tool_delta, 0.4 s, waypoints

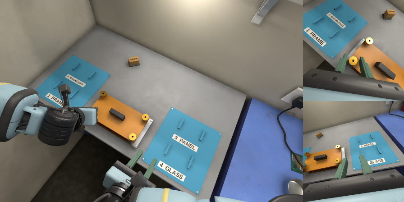R 7 501 73, 42 58 70, 86 -1 -51, 36. L -202 564 250, 2 82 58, 100 -1 -1, 36. Base. Camera 624, 4 89 46, 100 -4 0

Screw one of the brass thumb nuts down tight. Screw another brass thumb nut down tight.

R500500500 L509500487500500498500 B500500500
